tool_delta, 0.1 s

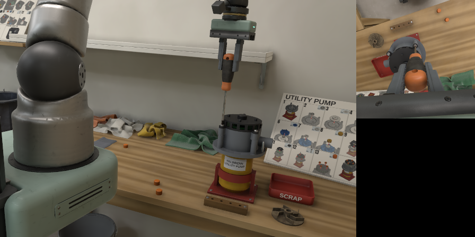R 142 60 837, -1 100 2, -84 -2 54, 31. Base. Camera 448, 2 25 97, 100 -7 0

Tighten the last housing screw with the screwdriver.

R500501495500500521491 B500500500
